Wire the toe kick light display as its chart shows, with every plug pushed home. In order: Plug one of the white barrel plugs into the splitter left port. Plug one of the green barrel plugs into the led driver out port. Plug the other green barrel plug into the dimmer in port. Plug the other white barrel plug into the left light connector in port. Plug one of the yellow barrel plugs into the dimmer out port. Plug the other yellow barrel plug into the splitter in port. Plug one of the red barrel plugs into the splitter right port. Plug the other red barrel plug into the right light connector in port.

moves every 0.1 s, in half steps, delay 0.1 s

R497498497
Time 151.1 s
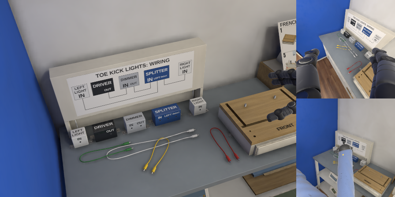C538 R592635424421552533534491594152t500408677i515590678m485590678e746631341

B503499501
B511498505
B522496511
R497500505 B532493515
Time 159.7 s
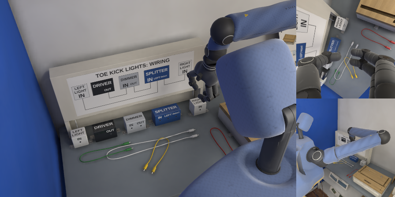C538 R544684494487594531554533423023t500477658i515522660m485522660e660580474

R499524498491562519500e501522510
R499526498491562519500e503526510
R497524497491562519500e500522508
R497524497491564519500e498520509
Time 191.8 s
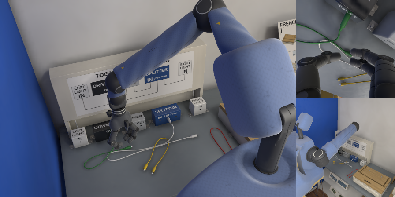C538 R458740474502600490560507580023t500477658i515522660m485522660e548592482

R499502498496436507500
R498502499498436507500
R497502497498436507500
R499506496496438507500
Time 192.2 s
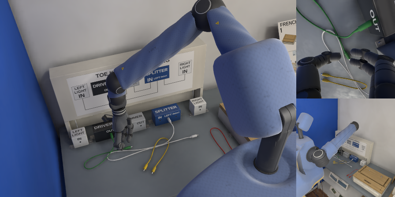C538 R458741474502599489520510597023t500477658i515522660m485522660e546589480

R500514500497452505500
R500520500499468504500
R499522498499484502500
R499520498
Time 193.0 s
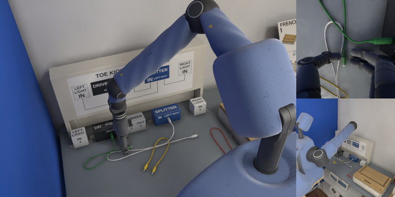C538 R457748474503599487480513597023t500477658i515522660m485522660e541590478

hold
hold
R500502494t500504500i500496500m500496500
R501504489t500505500i500495500m500495500
Ri500495500m500495500
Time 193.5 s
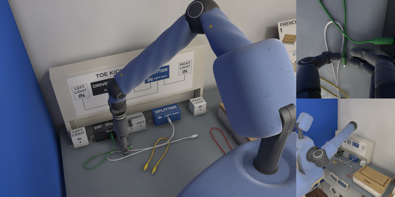C538 R458748473502599487481513597017t500479658i515519660m485519660e541590478

Rt500503500i500495500m500495500
Rt500503500i500495500m500496500
Rt500503500i500496500m500496500
R499500496t500504500i500496501m500496501
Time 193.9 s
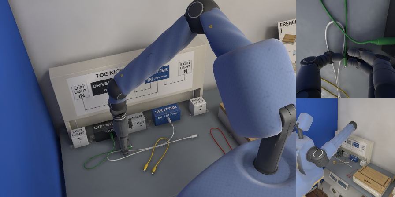C538 R458748473503599487480513597008t500483658i515513660m485514659e541591478

Rt500504500i500496500m500496500
R499500498t500499500i500495500m500501500
Ri500495500
Ri500495500
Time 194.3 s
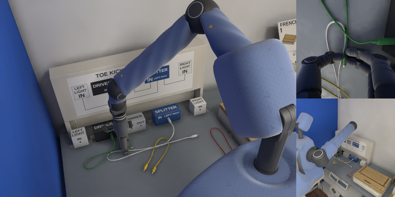C538 R458748473503599487480513597005t500484658i515509660m485513659e541591478

Ri500495500
Rt500501501i500500499
Rt500504499i500499499m500498500
R499496498
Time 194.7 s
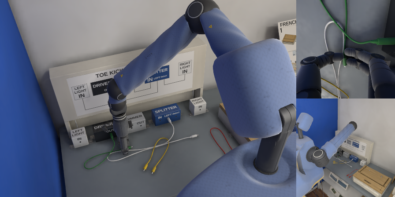C538 R458748473503599487481513597004t500484658i515506660m485514659e541591478

R499492498i500498499
R499482498t500503499i500497499m500497499
R499472498502502499500t500504498
R499468498501516498500i500497498m500496498
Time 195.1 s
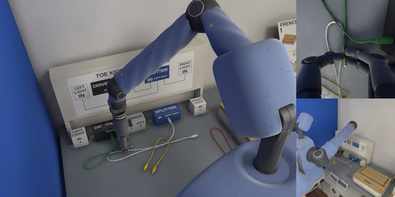C538 R458745473503599488481513597002t500485658i515506660m485513660e542588478

R499470498503534497500t500505497i500496498m500495498
R502476499505550494500
R504480499507562494500t500506497i500496498m500495498
R501482498507566496500t500507497i500496498m500494498
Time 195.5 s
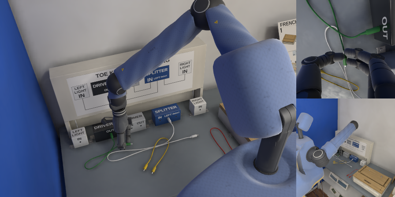C538 R458740473502600490517509598001t500485658i515505659m485513660e547588480

R501484498509568495500m500494497
R503486497509568495500t500508496i500495497m500493497e512516511
R503486497507568496500i500494497e511512509
R503486497506568498500t500509495m500492496
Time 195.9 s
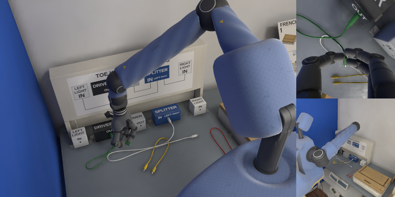C538 R459737473500600496565503576000t500486659i515504659m485513660e551590482

R504488499506568498500i500494497m500491496
R506490498506568498500t500510494i500493496
R506490500504568499500m500490496
R506490498502568499500t500511494
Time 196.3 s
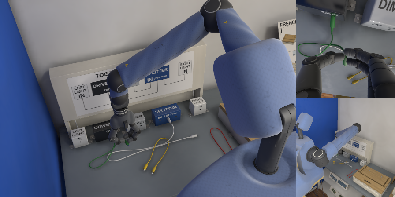C538 R460735474499600499594501533000t500486659i515504659m485513660e556594486

R506490498502568499500t500511493i500492495m500490495e514518511
R506492500501568498500t500512493m500489495e509522510
R506492500499568498500e514524512
R508494500499570498500t500513492i500491495m500488494e516524512
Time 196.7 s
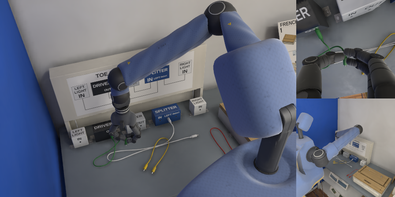C538 R461733474499600500599501487000t500486659i515504659m485513661e558597487

R508492500500568500500e516526512
R508496500500568500500t500514491i500490494e516526512
R509496502499568498500t500515491m500487493
R509496502499568498500t500515490i500489493
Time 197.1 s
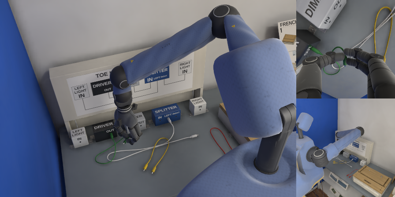C538 R464733475499600500574500433000t500486659i515503660m485512661e563603491

R509496502499568498500t500516490m500486493
R508500500499568498500
R508498500502568499500t500516489i500488493m500486492e511522507
R509498502502570499500e512520507
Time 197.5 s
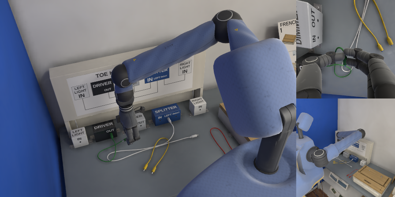C538 R466732475499600500536500407000t500486660i515503660m485512661e566608492

R509498502499570498500t500517488i500487492m500485491e509504503
R509500502499568498500e506490500
R509500502499568498500e507500502
R511502503499568498500e512518507
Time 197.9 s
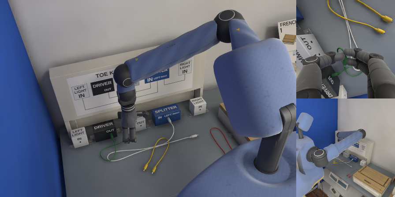C538 R468733476500600500477500403000t500486660i515503660m485512661e568608493

R510502505500568500500e512522507
R507502504500568500500e506494500
R507504504499568498500e502494499
R506504507499568498500
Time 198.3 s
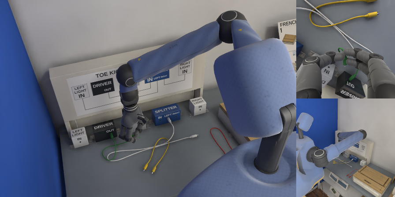C538 R470734478500600500431500428000t500486660i515503660m485512661e570609494

R506510507499566498500
R505510509500556500500e506522505
R500510508502544499500e496502499
R496512507502526499500e491492497
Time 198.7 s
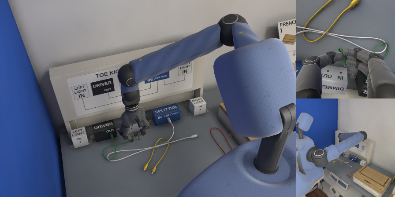C538 R471737480500600499407500464000t500486660i515503660m485512661e572612495

R496512507e491492497
R498508507500502500500e496500499
R499502502e496502499
hold
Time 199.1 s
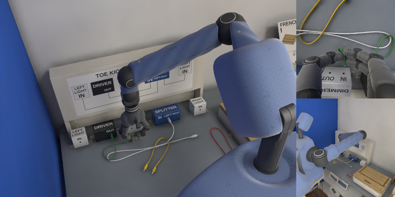C538 R471739482500600499405500468000t500486660i515503660m485512661e570611494

hold
hold
hold
R493498512502500501500
R490500528504502501500
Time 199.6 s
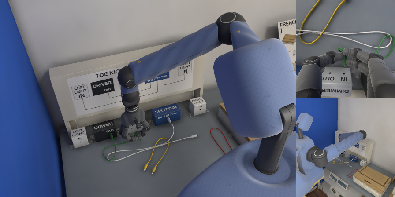C538 R471739482500600500405500468000t500486660i515503660m485512661e570611494

R490502528
R490502522
R493502517
R495502512
